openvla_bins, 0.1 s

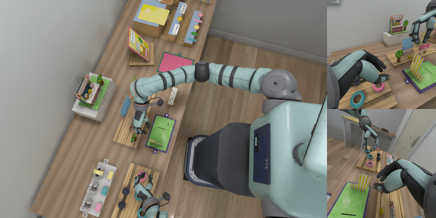R -77 91 833, 32 53 79, -58 76 -28, 15, tips 12 26 104, 18 53 106, 3 53 105. L -72 287 795, 19 -37 91, 95 29 -8, 15, tips 12 -26 105, 18 -53 105, 4 -53 105. Base. Camera 1809, 0 -28 -96

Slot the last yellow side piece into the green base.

124 114 132 129 134 141 47 128 128 128 128 128 128 128 128 128 128 128 128 128 128 128 48 128 128 128 128 128 128 128 128 128 128 128 128
